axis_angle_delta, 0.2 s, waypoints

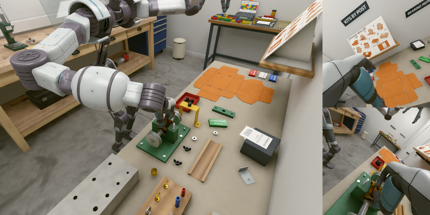R 653 -466 103, 7 5 -100, 5 100 5, 3, tips 24 39 133, 27 70 134, 9 56 79. L 659 164 462, 0 0 -100, -100 0 0, 119, tips 22 14 152, 30 -130 154, 6 -130 154. Base. Camera 875 -1007 656, -32 71 -63, 91 42 0

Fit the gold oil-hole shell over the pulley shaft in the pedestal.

right position: 0.1 0.0 -0.1; rotation: 0.16 0.99 0.00 1.8; gripper: 0.0; thumb: 0.1 0.9 -0.4; index: 0.2 -1.0 -0.5; middle: 0.0 0.0 0.0
left position: 0.0 0.0 0.0
base: 0.0 0.0 0.0
